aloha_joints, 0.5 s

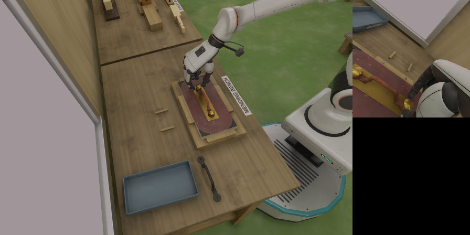R joints 62 8 113 30 46 -86, 406 -427 81, -1 0 -100, 96 -30 -1, 13, tips 21 42 177, 22 92 179, 9 62 105, -14 57 94, -31 56 85. Torso joints 387. Base. Camera 808 81 754, -27 -51 -81, -82 56 -8
[1.090, 0.143, 1.971, 0.526, 0.798, -1.496, 0.10, 0.021, 0.042, 0.177, 0.022, 0.092, 0.179, 0.009, 0.062, 0.105, -0.014, 0.057, 0.094, -0.031, 0.056, 0.085, 0.387, 0.000, 0.000, 0.000]

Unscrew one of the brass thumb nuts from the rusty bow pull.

[1.089, 0.144, 1.970, 0.524, 0.799, -1.495, 0.00, 0.022, 0.047, 0.176, 0.022, 0.083, 0.177, 0.009, 0.061, 0.105, -0.014, 0.057, 0.093, -0.030, 0.056, 0.084, 0.387, 0.000, 0.000, 0.000]
